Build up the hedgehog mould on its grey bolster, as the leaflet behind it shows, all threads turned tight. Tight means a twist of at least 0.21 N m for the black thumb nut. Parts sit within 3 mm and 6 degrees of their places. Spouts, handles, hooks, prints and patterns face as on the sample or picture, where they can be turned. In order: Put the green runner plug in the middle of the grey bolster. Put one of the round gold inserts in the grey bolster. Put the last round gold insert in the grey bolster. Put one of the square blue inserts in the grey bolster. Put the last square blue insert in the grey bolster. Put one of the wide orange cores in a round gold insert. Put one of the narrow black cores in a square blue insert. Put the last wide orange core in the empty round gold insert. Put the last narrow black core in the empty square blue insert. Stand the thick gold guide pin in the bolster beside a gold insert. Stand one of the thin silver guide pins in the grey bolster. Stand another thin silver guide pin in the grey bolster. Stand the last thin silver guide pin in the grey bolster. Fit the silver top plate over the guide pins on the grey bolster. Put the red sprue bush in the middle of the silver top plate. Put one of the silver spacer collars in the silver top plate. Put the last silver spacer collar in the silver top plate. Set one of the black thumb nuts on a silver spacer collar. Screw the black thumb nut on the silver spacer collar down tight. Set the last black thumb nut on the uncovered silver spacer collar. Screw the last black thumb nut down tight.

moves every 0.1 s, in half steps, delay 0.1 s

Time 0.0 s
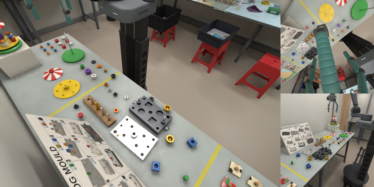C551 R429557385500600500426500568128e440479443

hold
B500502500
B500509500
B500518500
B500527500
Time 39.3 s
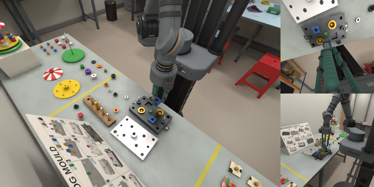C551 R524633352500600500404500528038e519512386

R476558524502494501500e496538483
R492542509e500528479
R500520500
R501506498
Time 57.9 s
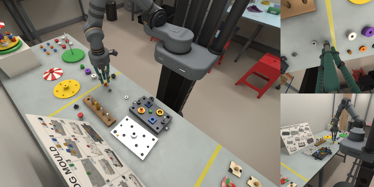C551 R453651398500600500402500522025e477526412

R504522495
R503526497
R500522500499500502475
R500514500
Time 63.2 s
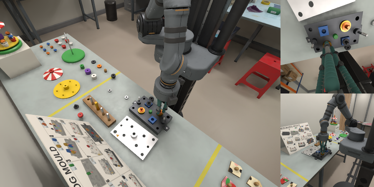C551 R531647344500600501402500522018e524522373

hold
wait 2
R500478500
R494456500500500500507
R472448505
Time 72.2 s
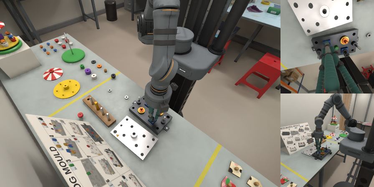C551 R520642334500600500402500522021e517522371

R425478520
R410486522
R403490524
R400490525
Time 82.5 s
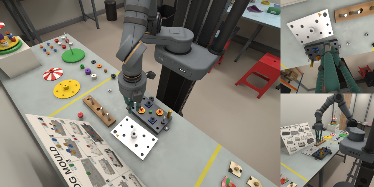C551 R492632336501600501402501522026e501519378

R397504494
R409506496
R425510496
R456520496
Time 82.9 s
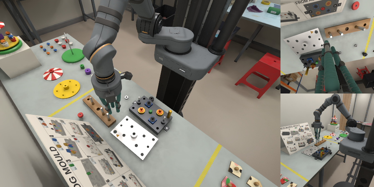C551 R471633335501600501402501522026e491524376

R484528497
R498520499
hold
hold
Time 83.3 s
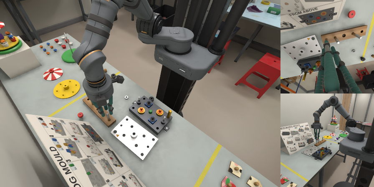C551 R467638334501600501402501522026e489526374

hold
R500520500499500502500
R500538500
R499540502
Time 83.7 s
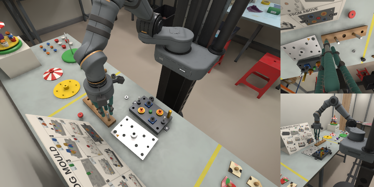C551 R467640335500600500402500522026e488528373

R499532502
R500518500
hold
R500500500
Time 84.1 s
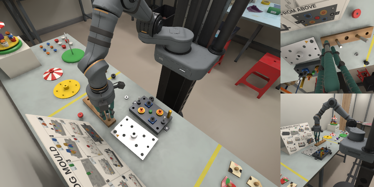C551 R467646335500600500402500522026e487531371

R500500500500500500474
hold
hold
hold
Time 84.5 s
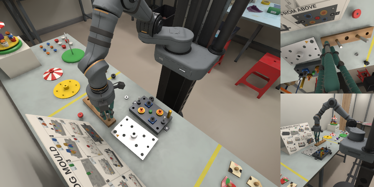C551 R467646334500600500402500522014e487531371

hold
hold
hold
hold
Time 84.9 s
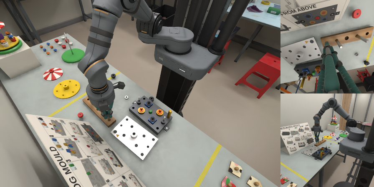C551 R467646334500600500402500522011e487531371

hold
hold
R500484500
R503468500
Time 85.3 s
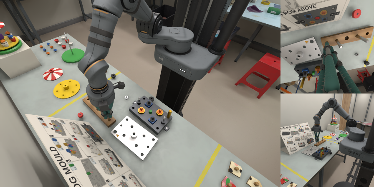C551 R467645334500600500402500522010e487530372

R511454499
R524452497
R553464490
R584480482
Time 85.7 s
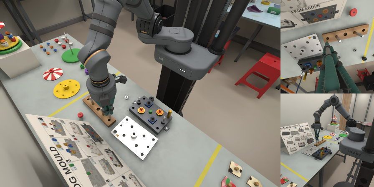C551 R473636334500600500402500522010e493524375

R602490480
R608494479e555492492
R610498479
R609498480
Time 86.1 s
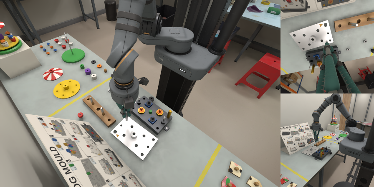C551 R496634329499600500402499522010e505521372

R609498478
R609500478
R602504480
R588508483
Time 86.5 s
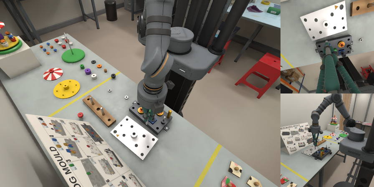C551 R519634325499600500402499522010e517520368

R559518490
R527526497
R506520500500500497500
hold
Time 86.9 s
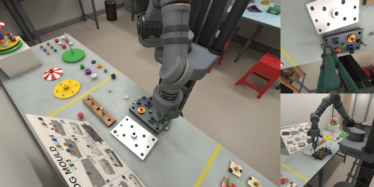C551 R527639323500600500402500522010e521523364

hold
hold
R498502499
R498506499
R500508497
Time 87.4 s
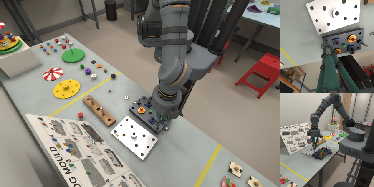C551 R527639323500600500402500522010e521523364

R501510498
R500510500
R500508500
R500510500
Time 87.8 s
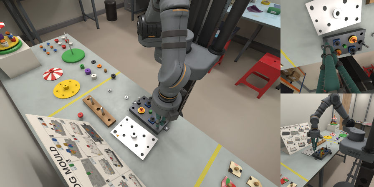C551 R527641323500600500402500522010e521524363

R500514500
R500514500
R500514500
R498516499
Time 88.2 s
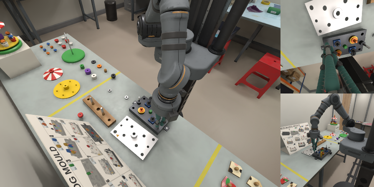C551 R527642323500600500402500522010e521525362

R498518499
R500518500
R500518500
R500516500
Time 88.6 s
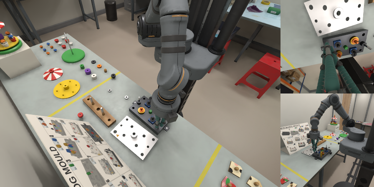C551 R527644323500600500402500522010e521526361

hold
R498516499503500500500
hold
hold
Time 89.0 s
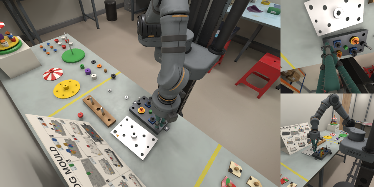C551 R527644323500600501402500522010e521526361

hold
R499518502
R499520502
R499524502
R500526500
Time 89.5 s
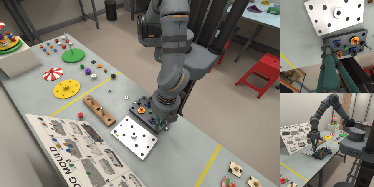C551 R527644323500600500403500522010e521526361

R500528500
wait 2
R497514500
R497502500
R499500502
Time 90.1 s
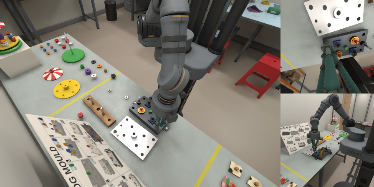C551 R527644323500600501403500522010e521526361

hold
hold
R500500500500500500510
R500500500500500500508
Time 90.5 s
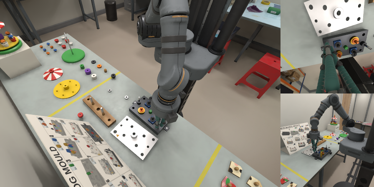C551 R527644323500600501402500522010e521526361

hold
hold
hold
hold
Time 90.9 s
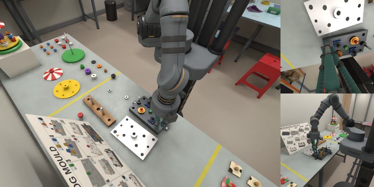C551 R527644323500600501402500522018e521526361

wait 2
R500482500
R500462500
R499454502
R499460502
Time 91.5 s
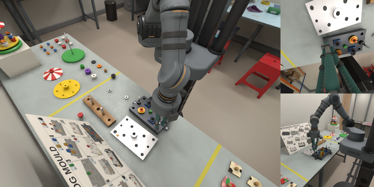C551 R527640323500600501402500522018e521523363

R500476500
hold
hold
R500502500500500500482
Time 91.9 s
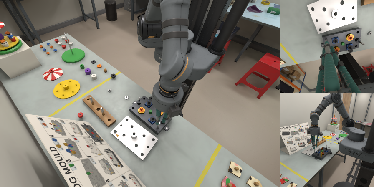C551 R527634323500600501402500522019e521520366

hold
R500500500
hold
hold
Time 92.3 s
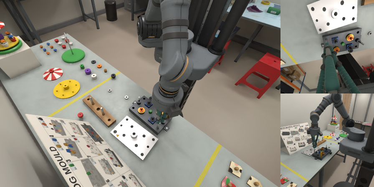C551 R527634323500600501402500522002e521520366

hold
hold
hold
R500502500
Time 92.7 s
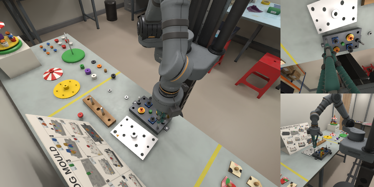C551 R527634323500600501402500522002e521520366

R502506501
R502510501
R500512500
R500510500
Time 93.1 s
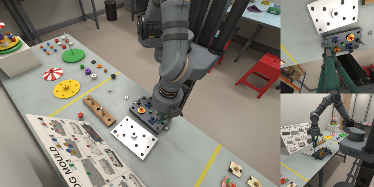C551 R527636323500600501402500522002e521521365

R500510500
R500510500
R500510500
R500510500
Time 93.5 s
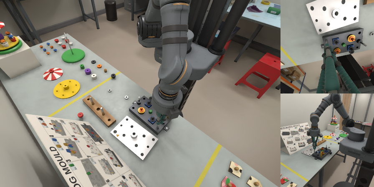C551 R527638323500600501402500522002e521522364

R500510500
R500510500
hold
hold
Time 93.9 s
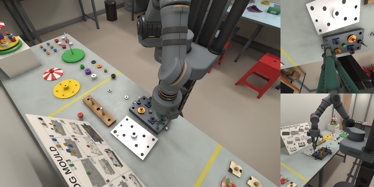C551 R527639323500600500402500522002e521523363

R496490502
R488472505502500501520
R463466513
R435474521
R410486525
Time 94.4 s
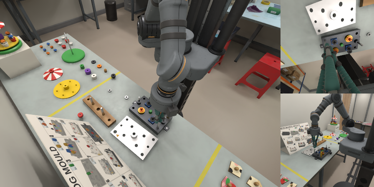C551 R522634325500600501402499522012e517519368

R397496528
R393500529500500500500e446508530
R395500531
R393500532
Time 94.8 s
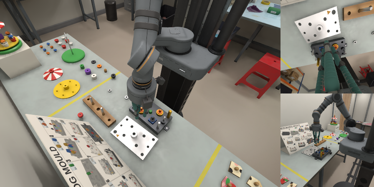C551 R500632331500600501402500522026e505520375

R393500529
R393500529
R395500531
R399504529
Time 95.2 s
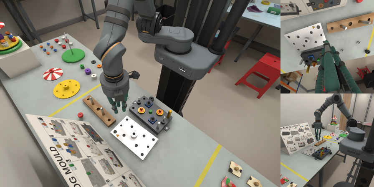C551 R476632338501600501402501522026e493521379

R407508525
R436520516
R468530509
R490522502
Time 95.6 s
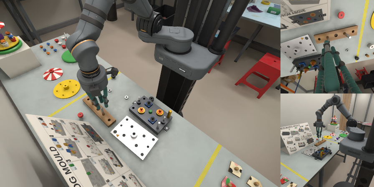C551 R460636342501600501402501522026e485526380

hold
hold
hold
R502520501
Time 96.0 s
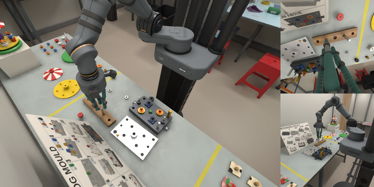C551 R459637342500600501402500522026e485526379

R499538502
R499542502
R500534500497500500500
R502520501
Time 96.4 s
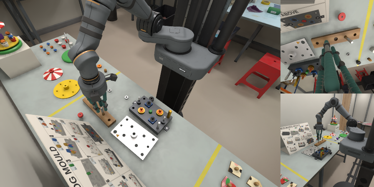C551 R459645342500600501402500522026e483530377

hold
R500498500500500500500
R500498500500500500474
R498500499
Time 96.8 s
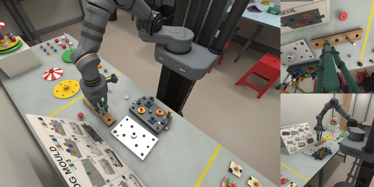C551 R459646343500600500402500522026e483530377

hold
hold
hold
hold
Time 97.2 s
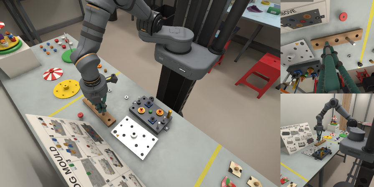C551 R459646343500600500402500522011e482530377

hold
hold
hold
hold
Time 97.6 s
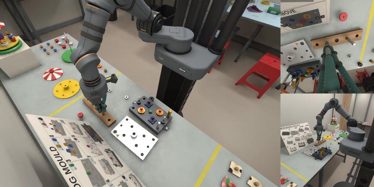C551 R459646343500600500402500522010e482530377

R500486500
R502472501
R506460502
R513456503
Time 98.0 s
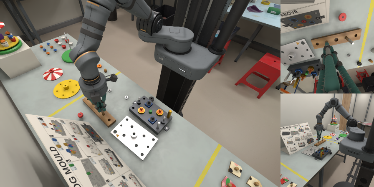C551 R459642343500600499402500522010e484527379

R536462507
R562472514
R582482521503500500500
R591492523e550478519
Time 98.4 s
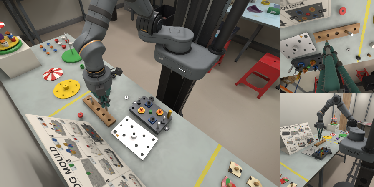C551 R469635345499600499402499522010e493520383

R594498523e550482522
R594498523
R585502521
R572512517
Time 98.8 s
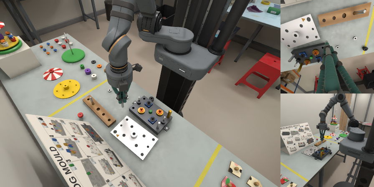C551 R489634350499600500402499522010e503516388

R546522511
R519524503
R504516501
R500506500
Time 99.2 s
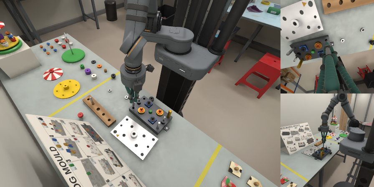C551 R497638352500600501402500522010e505517386

hold
hold
hold
R498504499
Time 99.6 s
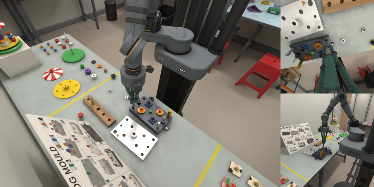C551 R497639352500600500402500522010e505517386

R498508499
R498510499
R498510499
R500510500
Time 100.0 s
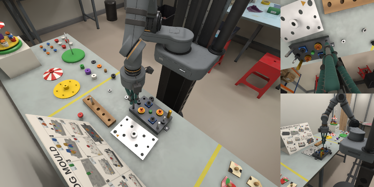C551 R497640352500600501402500522010e505518384

R500508500
R500510500
R500514500
R500516500
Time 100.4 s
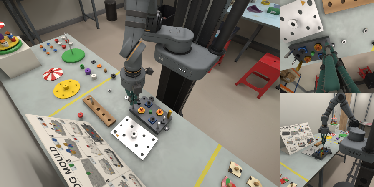C551 R497642352500600500402500522010e505519383

R500516500
R499516502
R499516502
R500518500501500498500
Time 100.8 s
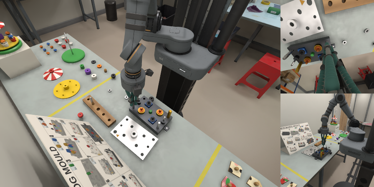C551 R497644352500600500402500522010e504520382

R500518500
hold
hold
R499518502
R499522502
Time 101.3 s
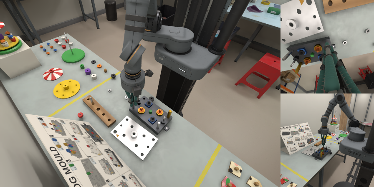C551 R497644352500600500402500522010e504520381

R499526502
hold
hold
R500512500
